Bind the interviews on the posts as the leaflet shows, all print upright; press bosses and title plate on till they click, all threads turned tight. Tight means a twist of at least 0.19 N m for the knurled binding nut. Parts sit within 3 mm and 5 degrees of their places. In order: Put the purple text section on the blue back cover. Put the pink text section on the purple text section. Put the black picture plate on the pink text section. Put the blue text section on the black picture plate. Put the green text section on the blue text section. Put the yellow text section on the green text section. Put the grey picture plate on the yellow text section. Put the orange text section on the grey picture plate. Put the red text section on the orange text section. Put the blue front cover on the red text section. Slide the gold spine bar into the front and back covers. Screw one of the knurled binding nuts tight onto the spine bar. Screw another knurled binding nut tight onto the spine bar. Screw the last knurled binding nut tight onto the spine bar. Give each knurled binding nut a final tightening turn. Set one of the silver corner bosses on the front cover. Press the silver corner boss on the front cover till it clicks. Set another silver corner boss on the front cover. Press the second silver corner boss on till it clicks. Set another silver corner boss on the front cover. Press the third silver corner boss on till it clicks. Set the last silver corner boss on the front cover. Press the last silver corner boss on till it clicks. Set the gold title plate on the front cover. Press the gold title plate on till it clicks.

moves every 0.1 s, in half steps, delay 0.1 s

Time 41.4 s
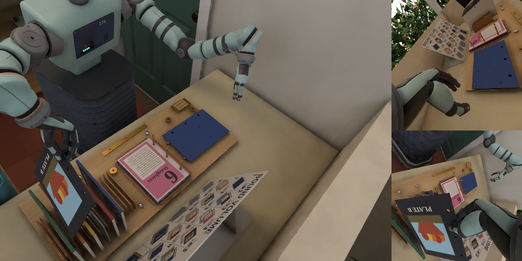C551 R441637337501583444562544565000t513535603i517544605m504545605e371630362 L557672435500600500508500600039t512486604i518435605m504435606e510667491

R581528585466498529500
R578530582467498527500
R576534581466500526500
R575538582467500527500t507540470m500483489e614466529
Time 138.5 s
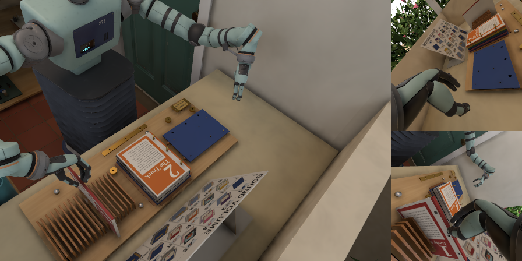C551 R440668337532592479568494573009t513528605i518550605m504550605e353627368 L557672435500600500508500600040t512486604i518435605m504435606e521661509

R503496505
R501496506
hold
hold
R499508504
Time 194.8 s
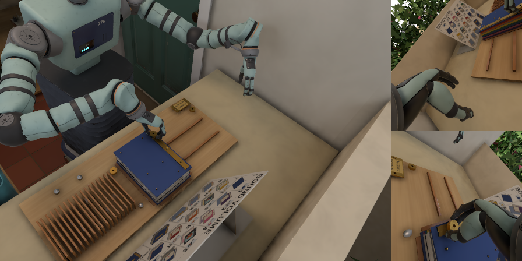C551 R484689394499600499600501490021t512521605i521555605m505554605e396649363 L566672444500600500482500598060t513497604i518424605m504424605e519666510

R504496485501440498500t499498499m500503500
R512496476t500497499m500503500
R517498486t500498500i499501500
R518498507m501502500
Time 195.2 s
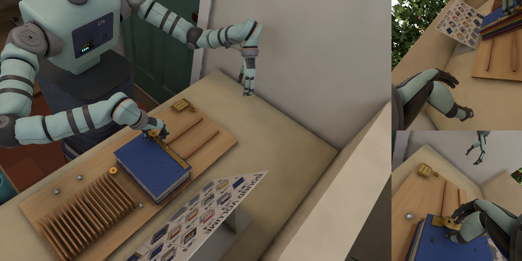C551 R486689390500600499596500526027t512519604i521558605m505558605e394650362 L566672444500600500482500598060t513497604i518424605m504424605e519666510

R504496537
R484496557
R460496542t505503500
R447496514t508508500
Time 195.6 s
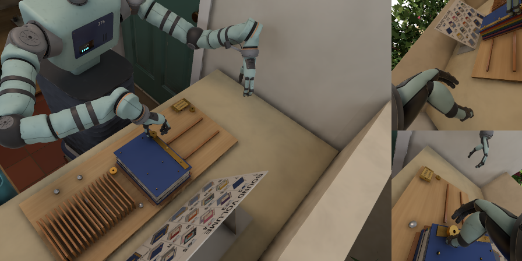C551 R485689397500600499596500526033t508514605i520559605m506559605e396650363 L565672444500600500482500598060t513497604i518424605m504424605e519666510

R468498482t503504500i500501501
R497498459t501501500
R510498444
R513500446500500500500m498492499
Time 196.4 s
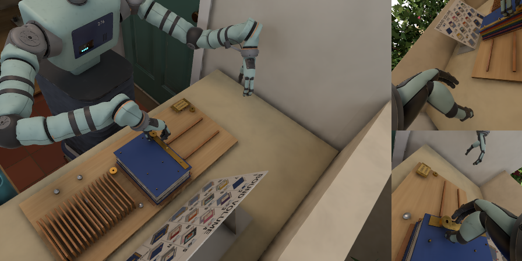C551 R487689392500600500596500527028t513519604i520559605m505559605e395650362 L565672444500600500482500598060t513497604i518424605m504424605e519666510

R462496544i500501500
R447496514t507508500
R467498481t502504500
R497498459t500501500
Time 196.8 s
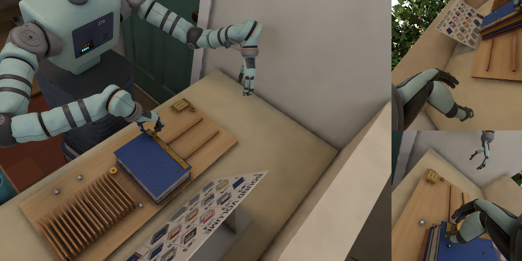C551 R480689398501600499596500527029t513519605i520559605m506561605e391649362 L565672444500600500482500598060t513497604i518424605m504424605e519666510

R512498445
R513500446m498491498
R526500478i498494500
R539496519m499499500
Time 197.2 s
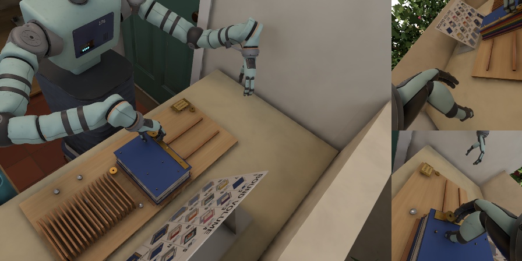C551 R483689388500600500596500527029t513519605i520562605m506559605e390649362 L566673444500600500482500598060t513497604i518424605m504424605e519666510

R522496552m500501500
R492496563
R460496545
R447496514t508508500i500501500
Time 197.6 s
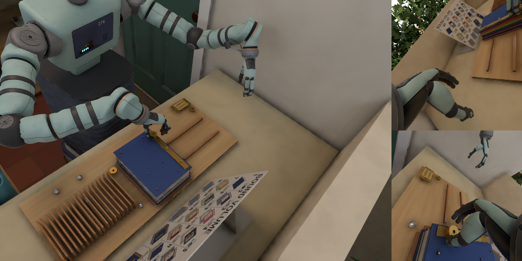C551 R485689398500600499596500527033t509514605i520559606m505559605e396650363 L565672444500600500482500598060t513497604i518424605m504424605e519666510

R468498479t503504500
R496498458t501501500
R509498445
R513500446m498491499
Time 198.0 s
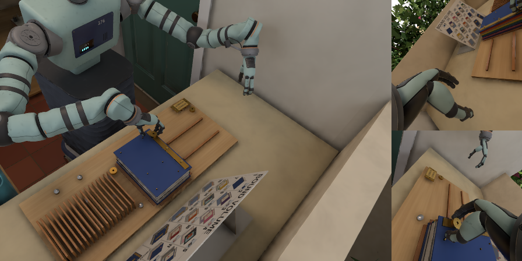C551 R481689394501600500596500527033t513519605i520563606m506566606e389649362 L566672445500600500482500598060t513497604i518424605m504424605e519666510

R526500478t499500500i499493499m499494499
R539496519m500498500
R522496552i500498499m500501500
R492496563
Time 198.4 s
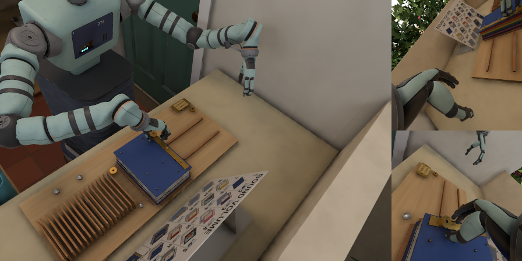C551 R487689392500600500596500527027t512519605i520559605m505558605e394650362 L565672444500600500482500598060t513497604i518424605m504424605e519666510

R462496544t504502500i500501500
R447496514t508508499
R468496482t503503499
R497498459t501501500
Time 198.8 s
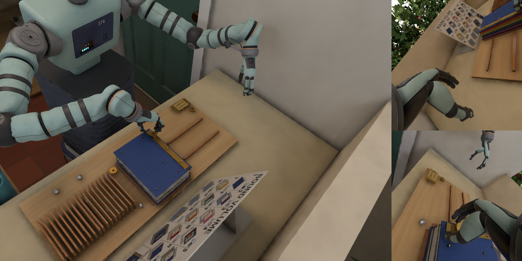C551 R480689398501600499596499527029t513519604i520560605m505562605e391649362 L565672444500600500482500598060t513497604i518424605m504424605e519666510

R509500445
R513500446t499500500m499491498
R526498478i498494499m500494499
R539496519i499494499m500499500
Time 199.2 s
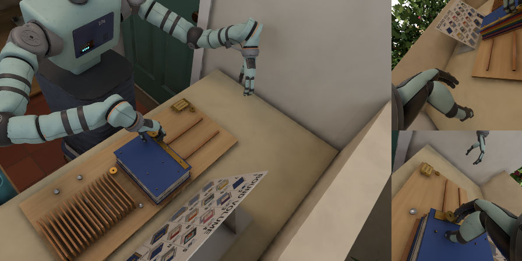C551 R483689388500600500596500527029t513519604i520562606m505560605e390649362 L566672444500600500482500598060t513497604i518424605m504424605e519666510

R522496552i500498500
R492496563
R462496544i500501500
R447496514t508507500
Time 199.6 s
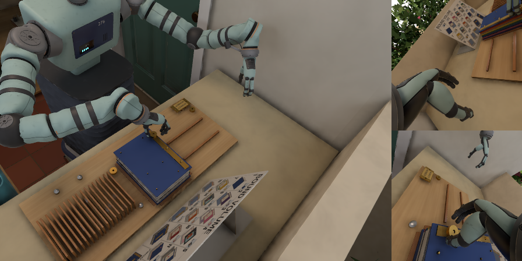C551 R485689398500600499596500527033t509514604i520559605m505559605e396649363 L565672444500600500482500598060t513497604i518424605m504424605e519666510

R468496482t503503500
R497498459
R510500444
R513500446t499500500m499491498
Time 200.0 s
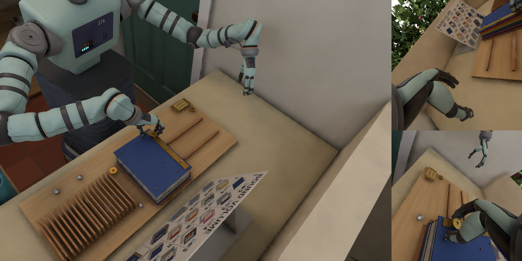C551 R481689394501600500596500527032t513519604i521563605m506566606e390648362 L566672445500600500482500598060t513497604i518424605m504424605e519666510

R526498478i499493500
R538496520m500499500
R521496553i500498500
R492496563
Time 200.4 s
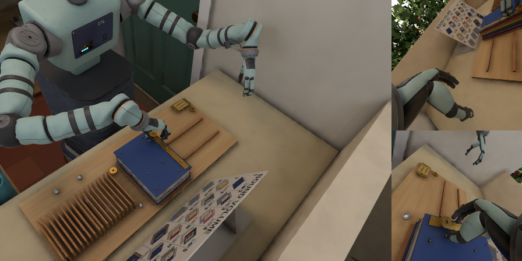C551 R487689392500600500596500527027t512519604i520559606m505559605e394649362 L565672444500600500482500598060t513497604i518424605m504424605e519666510

R462496544t504502500i500501500m500501500
R449496512t507508500
R470496480t503503500
R497498459t501501500
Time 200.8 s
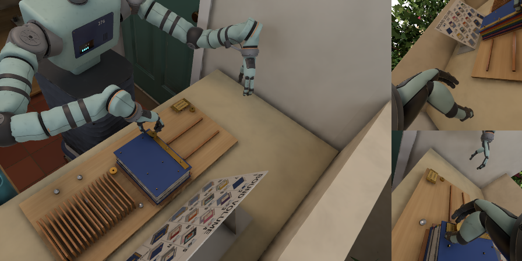C551 R480689398501600499596500527029t513519604i520559605m506561605e391648362 L565672444500600500482500598060t513497604i518424605m504424605e519666510

R509498445m499496499
R509500445m498491499
R502500463i498494499m499494499
R496496486i498492499m500499500
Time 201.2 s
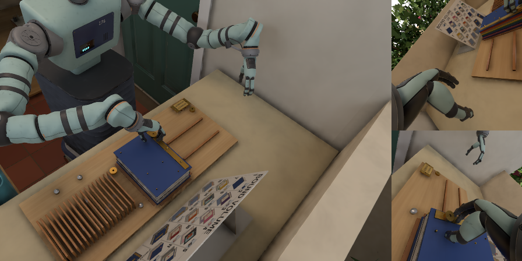C551 R482689388500600500596500527029t513519604i521563606m505559605e389648362 L566673444500600500482500598060t513497604i518424605m504424605e519666510

Ri500498500
hold
R500498503m500501500
hold
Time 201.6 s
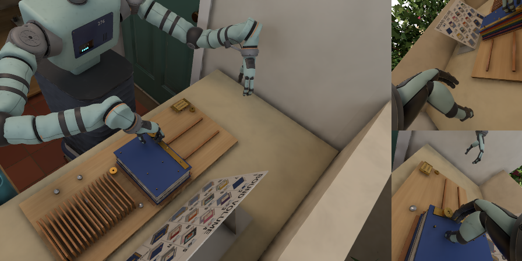C551 R482689387500600500596500527027t513519604i520559606m505559605e389648361 L565672444500600500482500598060t513497604i518424605m504424605e519666510

hold
hold
R524496517i500501500
R543496536
R525498554500500500500
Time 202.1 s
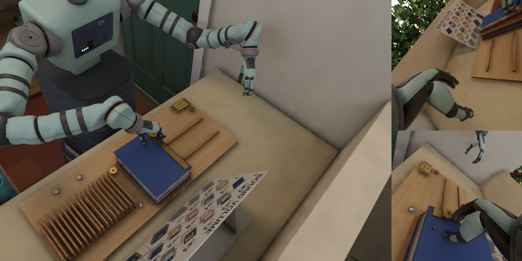C551 R484689388500600500596500527028t513519604i520559606m505560605e392648362 L565672444500600500482500598060t513497604i518424605m504424605e519666510

R490498562
R459496544
R447494514t507508500
R468496482t502503500
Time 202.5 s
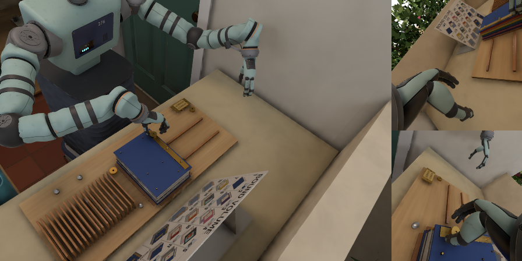C551 R484689398500600499596500527031t511516605i520560606m505560605e394649362 L565672444500600500482500598060t513497604i518424605m504424605e519666510

R497498459
R512500445
R513500446m499492499
R525498479i498495499m499495499
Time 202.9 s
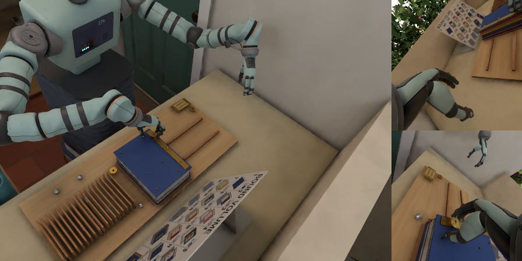C551 R482689392500600500596500527033t513519605i522565606m506563606e390648362 L566672445500600500482500598060t513497604i518424605m504424605e519666510

R538496520i499495499m500499500
R522496552i500499500m500501500
R492496563
R462496544
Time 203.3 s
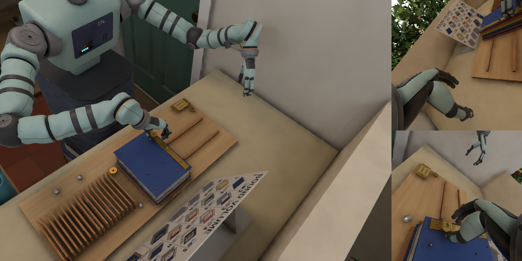C551 R487689393500600500596500527031t509516605i520560605m505559605e396649363 L565672444500600500482500598060t513497604i518424605m504424605e519666510

R447496514t507507500
R467496481t502503500
R497498459t500501500
R512498445m499496499
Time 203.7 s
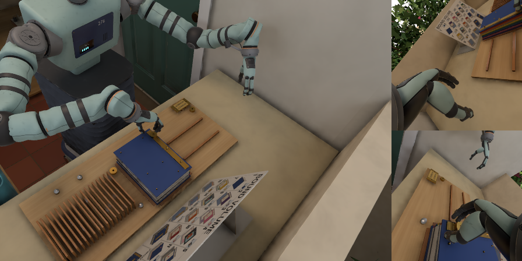C551 R480689397501600500596499527031t513519605i520560606m506564606e390648361 L565672444500600500482500598060t513497604i518424605m504424605e519666510

R513500446m498492498
R526500478i498494499m499495499 L496496499
R538496520m500499500
R522494552
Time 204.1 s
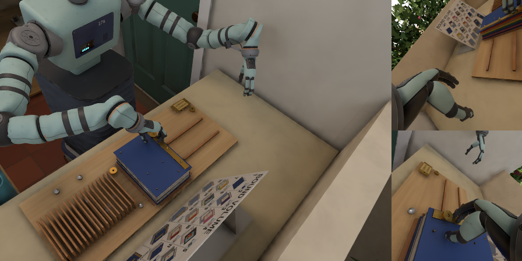C551 R485689388500600500596500527029t513519605i521561606m505560605e392648362 L566672444500600500482500598060t513497604i518424605m504424605e519666510

R492496563
R462496544i500501500
R447496514t507507500
R467498481
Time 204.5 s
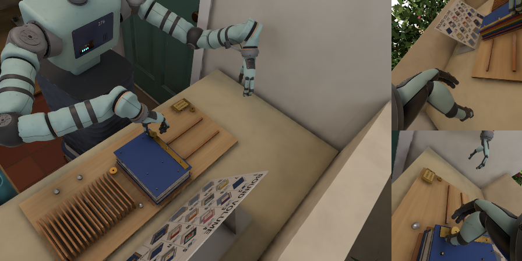C551 R484689398500600499596500527031t511516605i520560605m505560605e394648362 L565672444500600500482500598060t513497604i518424605m504424605e519666510

R497498456t501501500
R512498445
R515500447m498491498
R527500476i498494500
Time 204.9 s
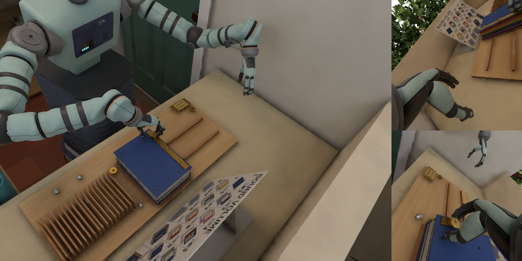C551 R482689392500600500596500527034t513519605i522565606m506564606e390647361 L566672445500600500482500598060t513497604i518424605m504424605e519666510

R539498519i499494500m500499500
R519496552i500498500
R492494563
R462496544i500501500m500501500
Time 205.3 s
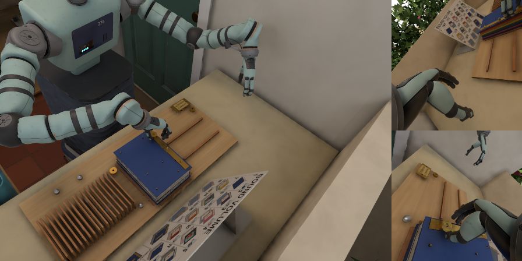C551 R487689393500600500596500527031t509516605i520559606m505559605e396648362 L565672444500600500482500598060t513497604i518424605m504424605e519666510

R447496514t506508500
R467496481t502503500
R497498456t500501500
R512500445m499495499
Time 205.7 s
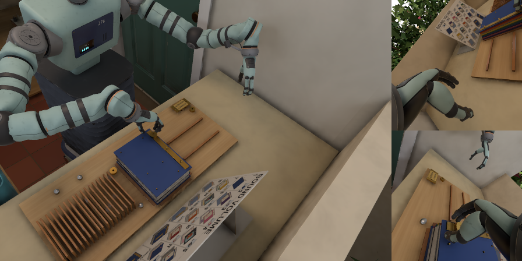C551 R480689397501600500596499527031t513519605i520560606m506565606e390647361 L565672445500600500482500598060t513497604i518424605m504424605e519666510

R512500448m499491499
R514498473m500494499
R515496510i499494499m500499500
R509496530500498500500i500498500
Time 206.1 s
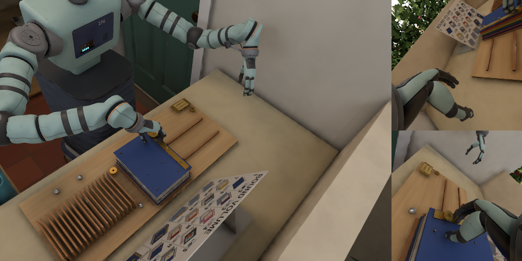C551 R483689388500600500596500527029t513519605i520561606m505559605e390647362 L566672444500600500482500598060t513497604i518424605m504424605e519666510

R499498536500490500500
R497500523500474500500i500501500m500501500
R496500507500462500500
R497498500500472500500
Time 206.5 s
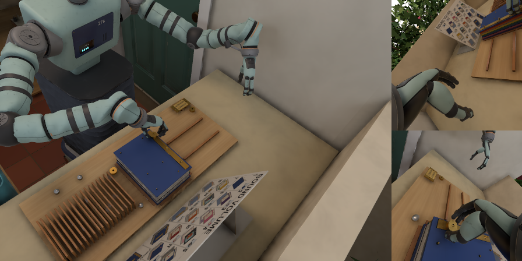C551 R484689394500600500593500536028t513519605i520560606m505560605e393648362 L565672444500600500482500598060t513497604i518424605m504424605e519666510

hold
hold
hold
Rt500506500i500495500m500495500
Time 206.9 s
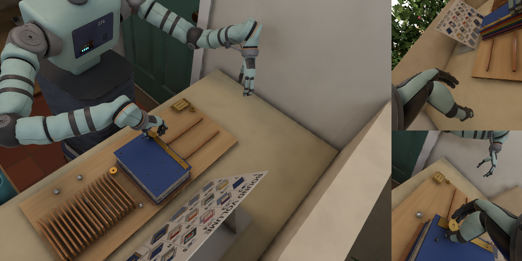C551 R484689394500600500588500548029t513519605i520560605m505560605e394649362 L565672444500600500482500598060t513497604i518424605m504424605e519666510

hold
Rt500506500i500495500m500495500
R499496502498504499500t500502499i500497500
R500496503498528499500t500508498i500497499m500498499
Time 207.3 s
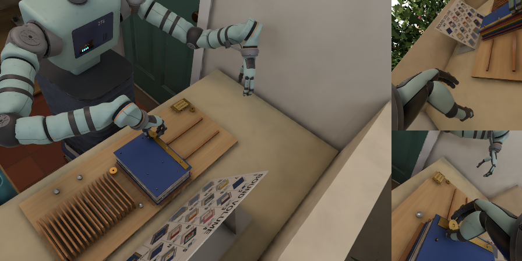C551 R484689394500600500588500547022t513522605i520556605m505556605e394649362 L565672444500600500482500598060t513497604i518424605m504424605e519666510

R500498503500552500500t501517495i499494498m500494497
R499496502500562500500t503526490i498490496m499490495
R500496503500566500500t504526490i498490497
R500496503500566500500t505522492
